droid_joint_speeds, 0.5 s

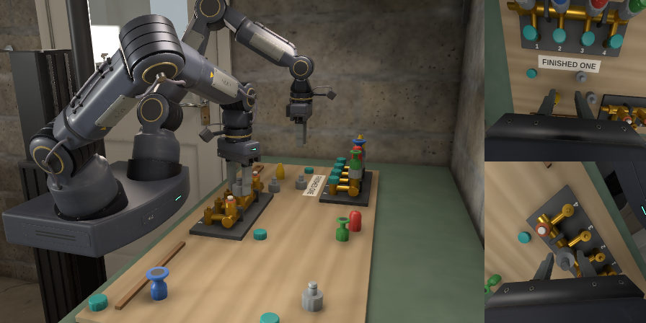R joints -1 53 51 106 -59 69 -157, 374 20 99, 0 0 -100, -86 52 0, 45. L joints 4 23 -11 95 -18 58 -5, 461 343 145, 0 0 -100, 1 -100 0, 37. Torso joints 512. Base. Camera 715 -909 447, -32 91 -27, 94 33 -3

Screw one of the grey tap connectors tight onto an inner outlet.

[-0.03, -0.04, -0.06, 0.01, 0.03, -0.05, 0.28, 1.00, 0.00, 0.00, 0.00, 0.00, 0.00, 0.00, 0.00, 0.66, 0.000, 0.000, 0.000, 0.000]
